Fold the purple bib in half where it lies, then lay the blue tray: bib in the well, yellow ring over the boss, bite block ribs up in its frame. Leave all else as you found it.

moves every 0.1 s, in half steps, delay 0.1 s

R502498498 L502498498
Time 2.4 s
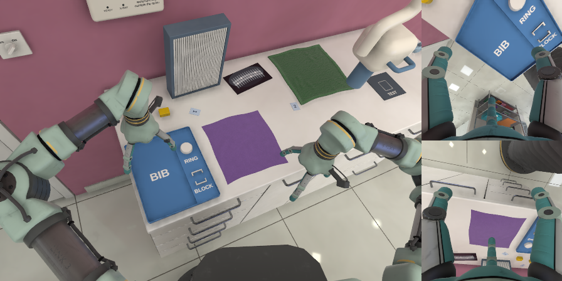C559 R582675330500600500400500494142t500418647i571541647m429541647e648631313 L465670344500600500600500506142t500582647i571459647m429459647e420620291

B504498501
B514492504
B527484508
L505500507 B537478511
B541476512
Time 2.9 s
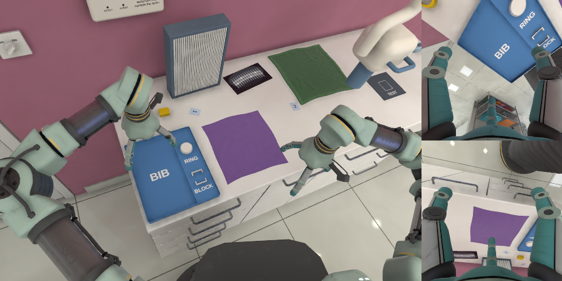C559 R583674337500600501400500493142t500418647i571541647m429541647e650631319 L466669349501600501600499507142t500582647i571459647m429459647e422620295

B538477511
B529482508
B516491505
hold
hold
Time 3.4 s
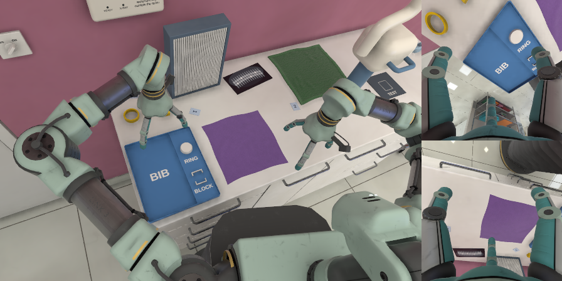C559 R590676355500600499400499490142t500418647i571541647m429541647e656631339 L472670364500600499600500510142t500582647i571459647m429459647e428619307

hold
R501500504
hold
hold
hold
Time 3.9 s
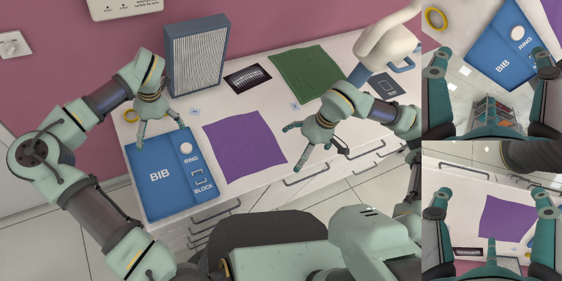C559 R588675354500600500400500490142t500418647i571541647m429541647e655631339 L471670363500600500600500510142t500582647i571459647m429459647e428620307

hold
hold
hold
hold
hold
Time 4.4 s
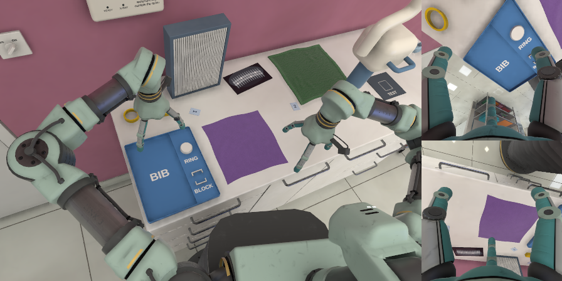C559 R588675353500600500400500490142t500418647i571541647m429541647e655631339 L471670362500600500600500510142t500582647i571459647m429459647e428619307

R494504497500494500500t500502500i499499500m501499500 L520506511500502500500t500498500i498501500m502501500
R485510494498486500500t500510500i492495500m508495500 L541514523502504502500t500490500i491505500m509505500
R470520490498474498500t500512500i490494500m510494500 L571526543504508501500t500488500i490506500m510506500
R462526489496466499500t500511500i491495500m509495500 L593534558504510501500t500489500i490506500m510506500
R454532488494460499500t500507499i491495499m509495499 L611542572506514501500t500492500i491505500m509505500
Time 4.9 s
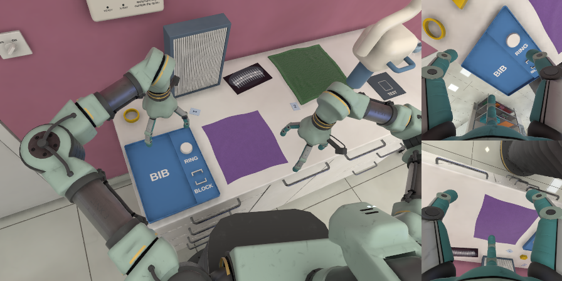C559 R585677353501600499402500482127t500429647i562536647m438536647e653632340 L477672367500600501600500507127t500572647i562464647m438464647e431620311

R450536489494456501500t500506500i491495500m509495500 L622548578506514503500t500494500i490506500m510506500
R448538487494454501500t500505500i491495500m509495500 L628550581506516503500t500495500i490506500m510506500
R445538485494452501500t500506500i490494500m510494500 L631550583506514503500t500495500i490506500m510506500
R445538485494452501500t500507500i490494500m510494500 L631552583506516503500t500494500i490506500m510506500
R445538485494452501500t500508500i491495500m509495500 L629552583506514503500t500492500i496502500m504502500
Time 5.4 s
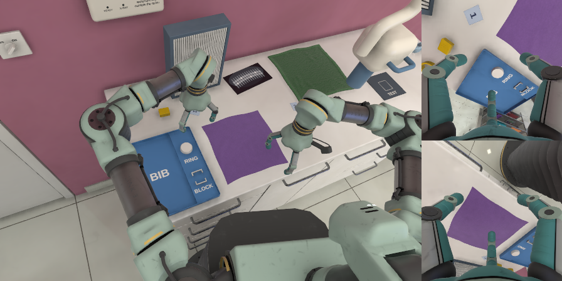C559 R575685351502600495412499452100t500438647i549528647m451528647e644635345 L502683384498600504600502497099t500562647i548472647m452472647e452625329

R446542487494456501500t500508500i496498500m504498500 L629554583506514503500t500491500i496502500m504502500
R446544487494458501500t500508500i497498500m503498500 L626552582506514503500t500491500i497502500m503502500
R450544487496464501500t500504500i499500500m501500500 L615548573506512501500t500503500i498501500m502501500
R456540488496470503500t500499500i493496499m507496499 L600540563506510501500t500499500i493504499m507504499
R466530491498478502500t500502500i499500500m501500500 L575532548504508501500t500497500i499500500m501501500
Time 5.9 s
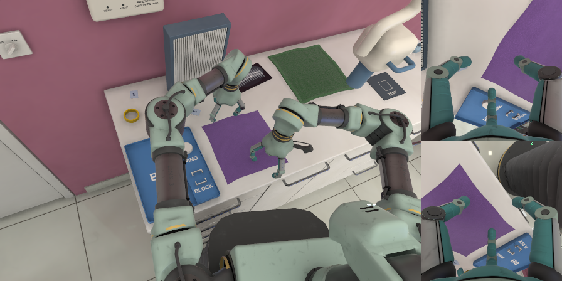C559 R564694349504600491431496428084t500448647i542524647m458524647e632639349 L528694401497600508599504488085t500554647i542476647m458476647e482631341

R475522493498486502500t500504500i496498500m504498500 L555522533504506501500t500496500
R485512494498492500500t500511499i491495499m509495499 L531512518t500496499i502499500m498499500
Rt500501500i500499500m500499500 Lt500497500
Rt500499500i504502500m496502500
Rt500497500 Lt500499500
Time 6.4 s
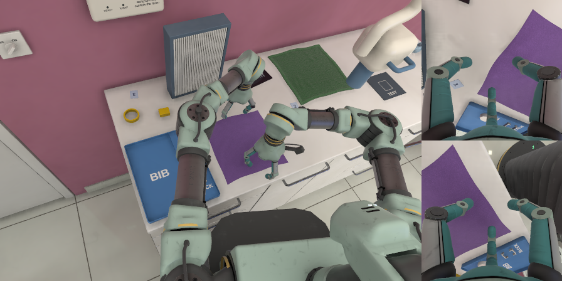C559 R560698348504599490437494422070t500454646i536521646m464521646e628642350 L537698407496599509599505485080t500549647i541476647m459476647e500635342

hold
hold
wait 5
R497494496 L497494492
hold
hold
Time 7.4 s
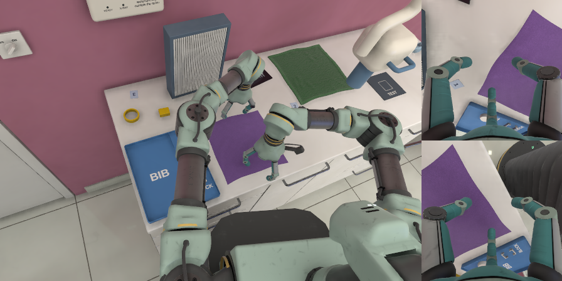C559 R560698348504599490437494422080t500452646i541524646m459524646e628642350 L537698407496599510599505485080t500548647i541476647m459476646e500635342

hold
R499498496
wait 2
R499508496 L499506494
R497518496 L497518494
R497532496 L497532494
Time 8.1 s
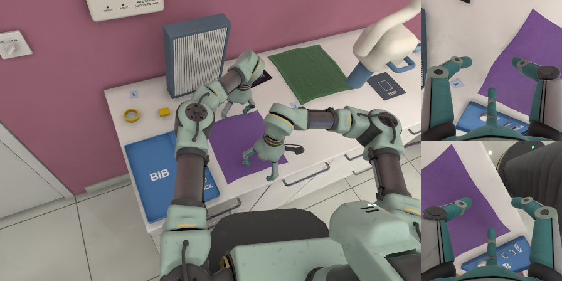C559 R560698347504599490437494422080t500452646i541524646m459524646e627642350 L537698407496599510599505485080t500548647i541476647m459476646e499634342

R498540498 L497540496
R498538498 L497538496
R500532498 L499532496
R499518496 L499518496
R499508496
